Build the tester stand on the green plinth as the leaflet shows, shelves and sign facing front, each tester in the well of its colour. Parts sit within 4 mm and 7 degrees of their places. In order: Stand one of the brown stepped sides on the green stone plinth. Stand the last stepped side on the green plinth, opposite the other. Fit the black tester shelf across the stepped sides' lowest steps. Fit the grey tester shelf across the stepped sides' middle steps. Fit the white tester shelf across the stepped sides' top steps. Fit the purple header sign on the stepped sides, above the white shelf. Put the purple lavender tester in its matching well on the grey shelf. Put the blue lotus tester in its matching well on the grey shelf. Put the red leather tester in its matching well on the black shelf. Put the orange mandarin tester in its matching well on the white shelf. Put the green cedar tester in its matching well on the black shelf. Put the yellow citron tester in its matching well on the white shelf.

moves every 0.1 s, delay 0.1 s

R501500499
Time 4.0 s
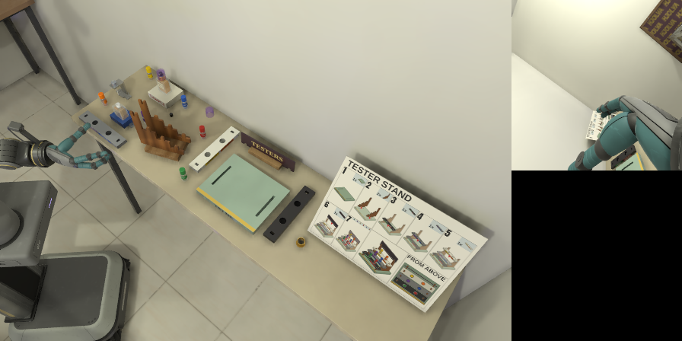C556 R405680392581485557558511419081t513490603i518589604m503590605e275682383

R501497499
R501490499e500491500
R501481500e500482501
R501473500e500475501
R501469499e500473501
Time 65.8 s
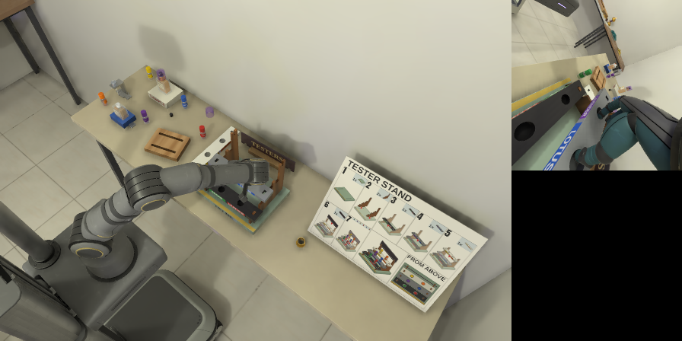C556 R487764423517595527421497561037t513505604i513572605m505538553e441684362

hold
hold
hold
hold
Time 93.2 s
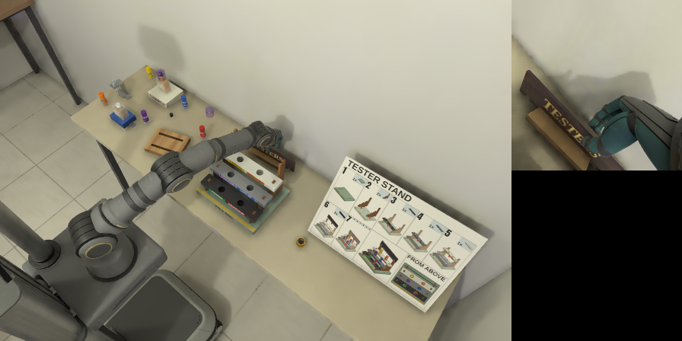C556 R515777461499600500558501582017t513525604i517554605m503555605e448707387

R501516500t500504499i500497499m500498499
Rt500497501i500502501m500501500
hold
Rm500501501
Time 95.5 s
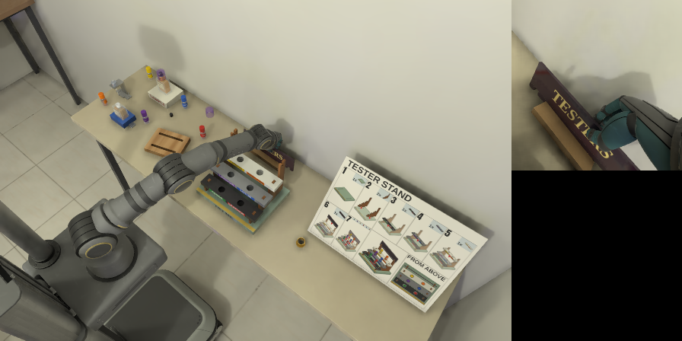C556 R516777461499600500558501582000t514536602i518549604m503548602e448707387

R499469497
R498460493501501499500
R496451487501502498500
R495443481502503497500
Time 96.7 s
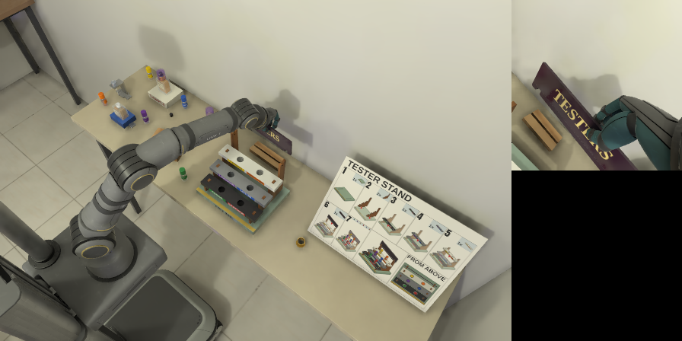C556 R509729442506600505561492579000t514536602i518549604m503548602e431677369

R487502478500497503500
R492504487
hold
hold
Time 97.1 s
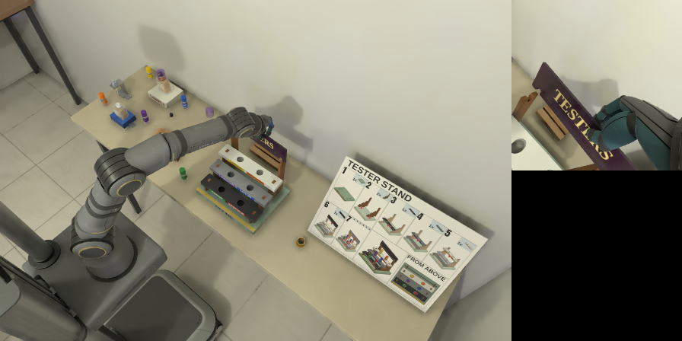C556 R505730436503600505559494581000t514536602i518549604m503548602e428674365

hold
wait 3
R501501500502498501500
R501502499504495501500e508503491
R502504499505493502500
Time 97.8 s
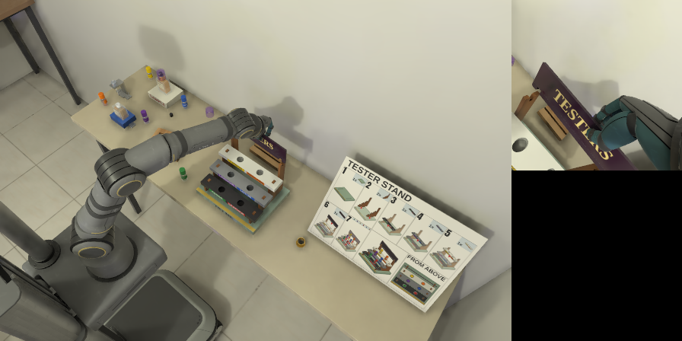C556 R505730436502600507557493582000t514536602i518549604m503548602e429674364

R502504498506493502500
R502505499505494502500
R501507499504495502500
hold
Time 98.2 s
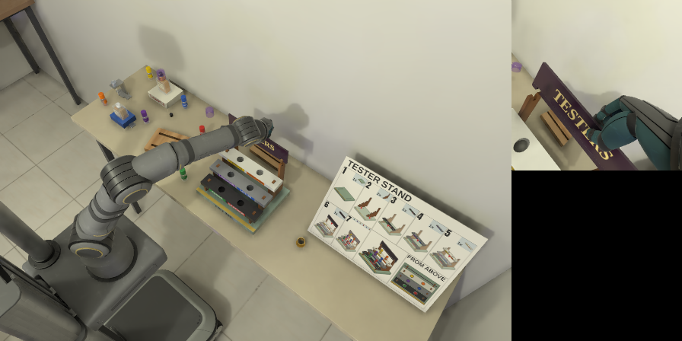C556 R506732436500599513551489585000t514536602i518549604m503548602e432676361

hold
R500501500
hold
hold
hold
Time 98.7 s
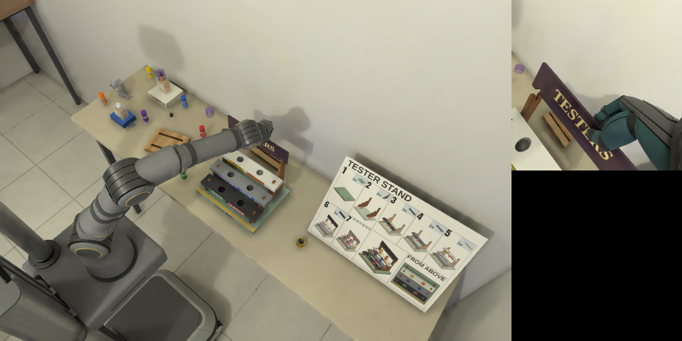C556 R506733436499599514550489586000t514536602i518549604m503548602e433676361

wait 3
R500501500501500501500
R500504500
R500506500
R501507500
R500507500
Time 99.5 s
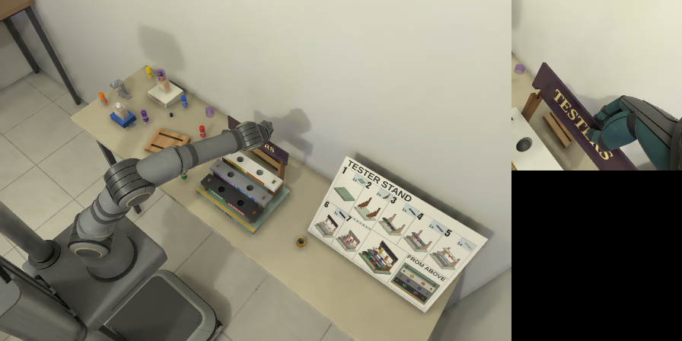C556 R505734436498599514550489586000t514536602i518549604m503548602e433677361

R500507500
R500507500
R500507500
R500507500
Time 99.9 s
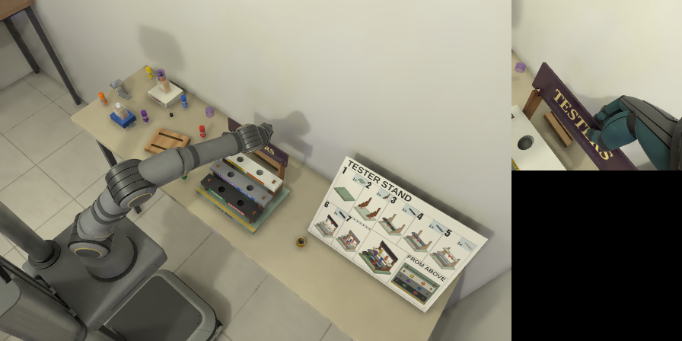C556 R505737436498599514550489586000t514536602i518549604m503548602e434677360

R500507500
R500507500
R500507500
R500507500
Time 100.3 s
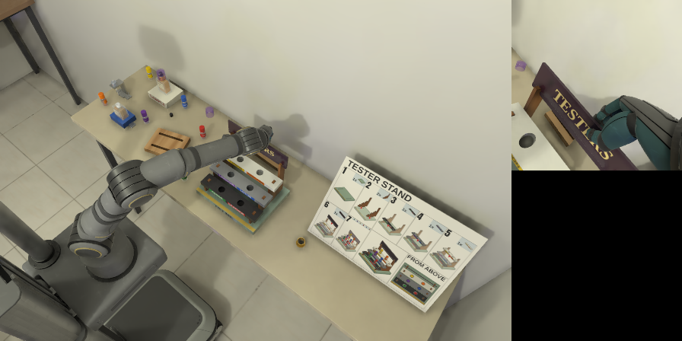C556 R505739436498599514550489586000t514536602i518549604m503548602e434678360

R501507500
hold
hold
hold
R500502501t500506498i500497499m500497499
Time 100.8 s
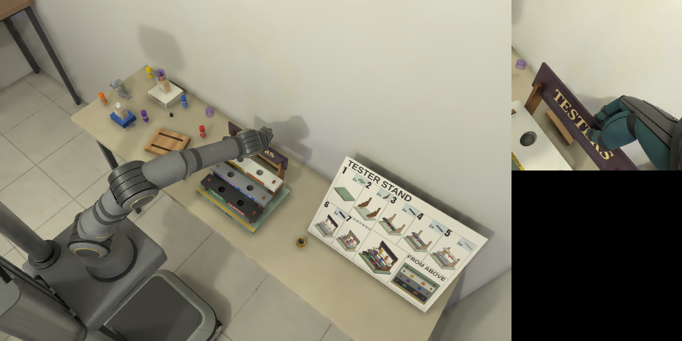C556 R506741436498599515550488586000t514536602i518549604m503547602e435678360

Rt500501500i500499500m500499500
Rt500499500i500501500m500501500
Rt500499500i500502500m500502500
Rt500498500i500502500m500503500
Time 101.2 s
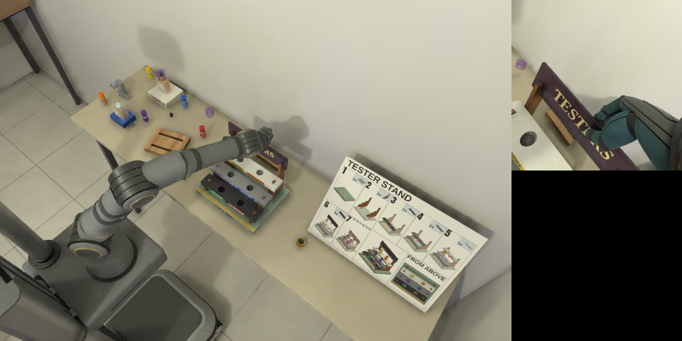C556 R505741436498599514550489586003t514534602i518550605m503548602e435678360

Ri500502500
hold
Rt500495501m500501501
Rt499494501i500501500m500502501
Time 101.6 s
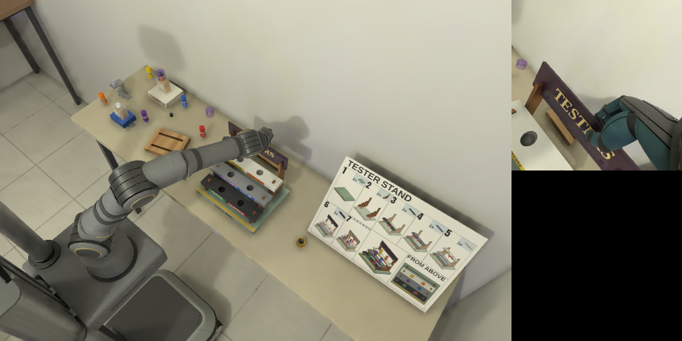C556 R505741436498599514550489586007t514532603i518553604m503551603e435678360

Rt499493502i500502501m500503502
Rt499495501
Rt499496501m500502502
hold
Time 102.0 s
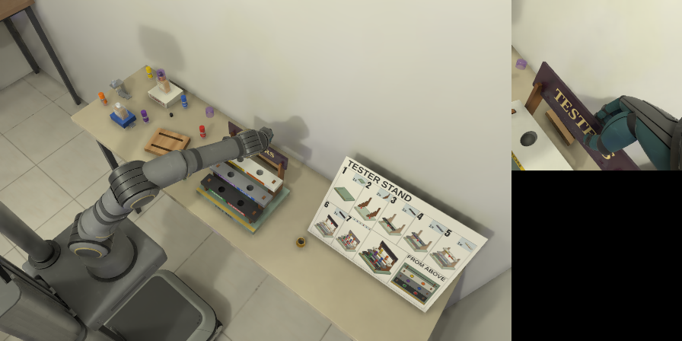C556 R505741436498599514550489586017t513525604i518555605m503554605e435678360

hold
R500493499t500495500i500504500m501505500
R501485499t500491500i500509500m501509500
R501476498
R499471499
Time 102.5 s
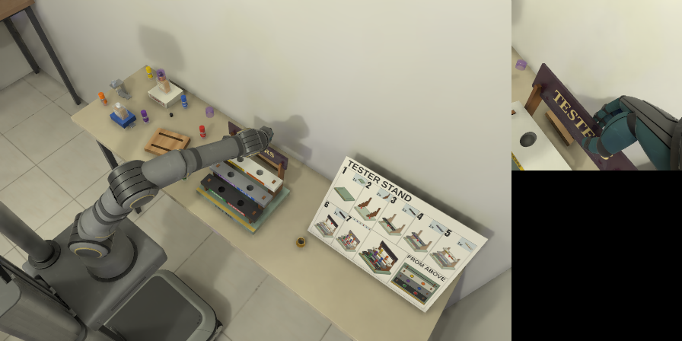C556 R506739436498599514550489586028t513519604i518560606m504560605e434677360

R494469504502502503500
R488470511505504506500
R476476523507506508500
R465485533509507510500
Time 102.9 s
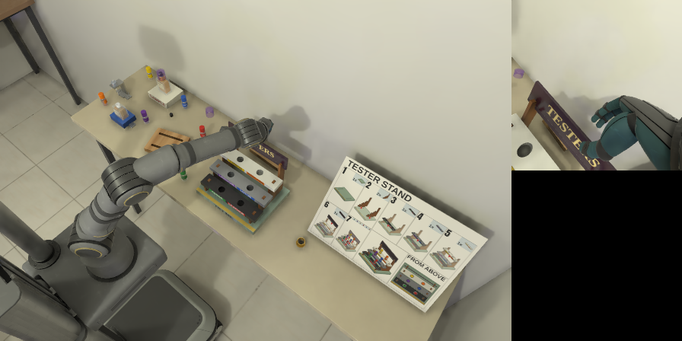C556 R503729438494598518553488584035t513516604i518564605m504563606e430675361

R454494541510507511500
R448502543510507512500
R445508544509507512500
R443513543509507511500
